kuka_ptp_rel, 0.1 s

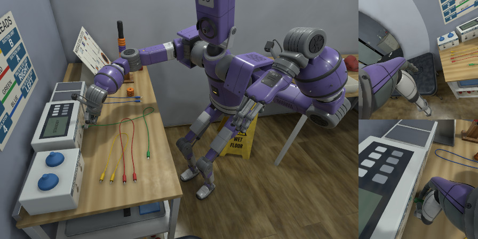R joints 111 27 -88 64 -118 88 -14, 678 -217 806, 50 19 -85, -40 -81 -42, 0, tips 17 39 105, 18 61 106, 6 46 62, -10 43 56. L joints 37 94 48 113 99 -103 26, 371 390 1165, 0 0 -100, -100 0 0, 96, tips 15 12 123, 21 -106 124, 4 -106 125, -13 -107 122. Torso joints 341. Base. Camera 828 603 1517, -52 -57 -64, -78 62 8

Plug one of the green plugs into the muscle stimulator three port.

R: PTP_REL {A1 0.11, A2 -0.46, A3 0.08, A4 -1.24, A5 0.26, A6 -0.04, A7 -0.79}
L: PTP_REL {A1 0.07, A2 -0.09, A3 0.05, A4 0.02, A5 -0.02, A6 -0.11, A7 -0.02}
